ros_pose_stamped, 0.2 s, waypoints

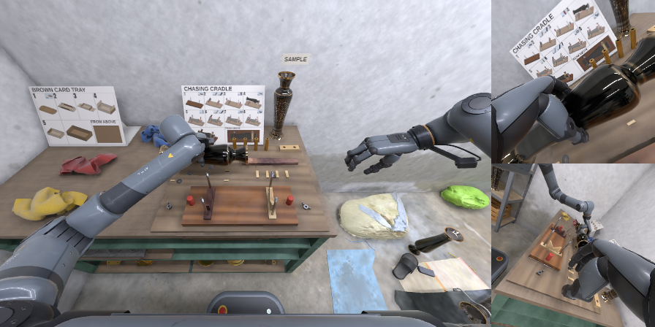R 463 -351 221, 5 23 -97, 17 96 24, 39, tips 17 19 124, 26 74 124, 6 74 124, -13 40 66. L 610 171 133, -1 -3 -100, -100 -2 1, 63, tips 17 -2 124, 27 -82 125, 6 -80 124, -15 -78 121. Base. Head 0 47. Camera 131 0 600, 68 0 -73, 0 -100 0
right_pose: {position: {x: 0.4635, y: -0.3514, z: 0.2215}, orientation: {x: 0.086, y: 0.989, z: 0.120, w: 0.015}}
right_gripper: {position: 0.0390}
right_thumb: {thumb_x: 0.0168, thumb_y: 0.0187, thumb_z: 0.1238}
right_index: {index_x: 0.0260, index_y: 0.0742, index_z: 0.1244}
right_middle: {middle_x: 0.0056, middle_y: 0.0743, middle_z: 0.1244}
right_ring: {ring_x: -0.0131, ring_y: 0.0404, ring_z: 0.0664}
left_pose: {position: {x: 0.6096, y: 0.1713, z: 0.1332}, orientation: {x: 0.713, y: -0.701, z: 0.007, w: 0.012}}
left_gripper: {position: 0.0625}
left_thumb: {thumb_x: 0.0174, thumb_y: -0.0020, thumb_z: 0.1238}
left_index: {index_x: 0.0267, index_y: -0.0817, index_z: 0.1246}
left_middle: {middle_x: 0.0056, middle_y: -0.0804, middle_z: 0.1241}
left_ring: {ring_x: -0.0154, ring_y: -0.0785, ring_z: 0.1207}
base: {forward: 0.0000, left: 0.0000, turn_left: 0.000}
head: {pan: 0.001, tilt: 0.821}

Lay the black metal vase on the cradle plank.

right_pose: {position: {x: 0.4626, y: -0.3510, z: 0.2214}, orientation: {x: 0.086, y: 0.989, z: 0.120, w: 0.015}}
right_gripper: {position: 0.0394}
right_thumb: {thumb_x: 0.0169, thumb_y: 0.0189, thumb_z: 0.1230}
right_index: {index_x: 0.0258, index_y: 0.0742, index_z: 0.1244}
right_middle: {middle_x: 0.0056, middle_y: 0.0743, middle_z: 0.1243}
right_ring: {ring_x: -0.0132, ring_y: 0.0404, ring_z: 0.0665}
left_pose: {position: {x: 0.6533, y: 0.1705, z: 0.1782}, orientation: {x: 0.713, y: -0.701, z: 0.006, w: 0.013}}
left_gripper: {position: 0.0481}
left_thumb: {thumb_x: 0.0200, thumb_y: -0.0340, thumb_z: 0.1216}
left_index: {index_x: 0.0248, index_y: -0.0606, index_z: 0.1208}
left_middle: {middle_x: 0.0056, middle_y: -0.0728, middle_z: 0.1222}
left_ring: {ring_x: -0.0156, ring_y: -0.0741, ring_z: 0.1201}
